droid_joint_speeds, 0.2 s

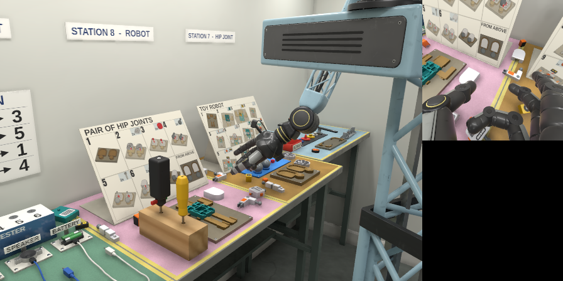R joints 43 81 21 114 -66 -33 63, 622 5 95, 49 59 -64, 76 -65 -1, 68, tips 0 -47 176, 30 90 178, 0 45 178, -30 -25 119. Torso joints 820. Camera -384 599 510, 87 -42 -27, -43 -90 1

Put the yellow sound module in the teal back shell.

[-0.21, -0.09, -0.32, -0.52, -1.30, -0.12, 1.30, 0.55, 0.000, 0.000, 0.000, 0.000, 0.000, 0.000, 0.000, 0.000, 0.000, 0.000, 0.000, 0.000, 0.001]
